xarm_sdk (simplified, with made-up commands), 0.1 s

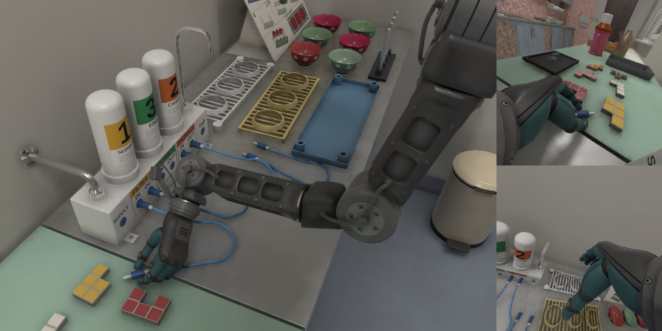R 461 -33 406, 8 5 -100, 96 -26 7, 96, tips 15 -12 123, 21 106 124, 4 106 125, -13 107 122. L 497 475 13, 53 48 -70, 68 -73 1, 11, tips 16 -28 125, 15 -65 125, 6 -44 74, -10 -40 66. Base. Camera 94 859 737, 31 -69 -65, -91 -41 0
right.set_servo_cartesian([461.3, -32.6, 406.3, 176.1, -3.9, 74.9])
right.set_gripper_position(850)
right.move_thumb(14.9, -12.0, 123.1)
right.move_index(21.1, 105.6, 124.2)
right.move_middle(3.9, 106.3, 125.3)
right.move_ring(-12.6, 106.7, 121.6)
left.set_servo_cartesian([497.4, 475.5, 13.2, 178.9, -45.7, 43.5])
left.set_gripper_position(98)
left.move_thumb(15.9, -28.1, 124.6)
left.move_index(15.4, -64.7, 125.1)
left.move_middle(6.5, -43.7, 74.5)
left.move_ring(-10.1, -39.9, 66.2)
base.move(0.0, 0.0, 0.0)

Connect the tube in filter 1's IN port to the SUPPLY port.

right.set_servo_cartesian([461.1, -32.7, 406.2, 176.2, -3.9, 74.9])
left.set_servo_cartesian([496.4, 475.7, 11.7, 179.1, -45.5, 43.4])
left.set_gripper_position(39)
left.move_thumb(14.9, -34.2, 124.6)
left.move_index(15.4, -61.8, 126.1)
left.move_middle(6.4, -43.8, 74.7)
left.move_ring(-10.1, -40.6, 65.4)
